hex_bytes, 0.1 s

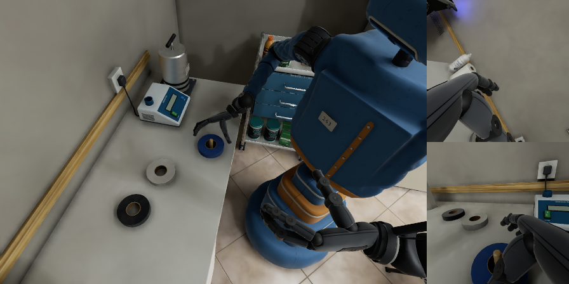R 5 818 641, -20 73 -65, -98 -11 18, 96, tips 17 -29 114, 31 122 112, 6 125 113, -20 124 110. L 150 394 185, -55 -2 84, 83 -14 54, 96, tips 17 13 122, 29 -106 124, 6 -107 125, -18 -107 121. Camera 881, 1 79 61, 100 -1 0

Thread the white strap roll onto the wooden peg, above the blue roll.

8B487A75D7C37DB83A0007FF7E97EA800800800800800800800800800800800800800800800000800800800800800800800800800800800800
